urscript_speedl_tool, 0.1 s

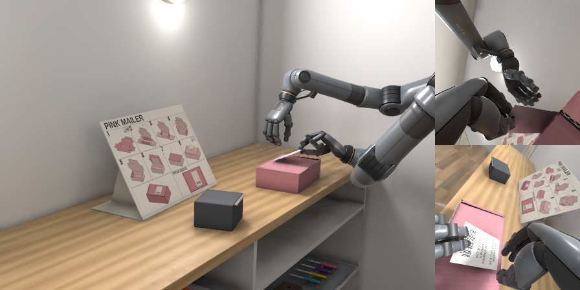R 239 418 1958, 14 98 11, -78 18 -60, 24, tips 16 26 124, 25 67 125, 6 67 125, -14 67 121. L 307 434 1893, -95 32 -4, 32 93 -18, 0, tips 16 -39 123, 24 -52 124, 6 -53 125, -14 -43 56. Base. Camera 1406, 0 22 98, 100 -2 0

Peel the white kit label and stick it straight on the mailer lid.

speedl(in_tool([0.014, 0.015, 0.034, 0.00, 0.00, 0.00]), a=5) # right
rq_move(190) # right
set_thumb([0.000, 0.000, 0.000]) # right
set_index([0.000, 0.000, 0.000]) # right
set_middle([0.000, 0.000, 0.000]) # right
set_ring([0.000, 0.000, 0.000]) # right
speedl(in_tool([-0.004, 0.044, -0.001, 0.00, 0.00, 0.00]), a=5) # left
rq_move(254) # left
set_thumb([0.000, 0.000, 0.000]) # left
set_index([0.000, 0.000, 0.000]) # left
set_middle([0.000, 0.000, 0.000]) # left
set_ring([0.000, 0.000, 0.000]) # left
set_base([0.000, 0.000, 0.00])
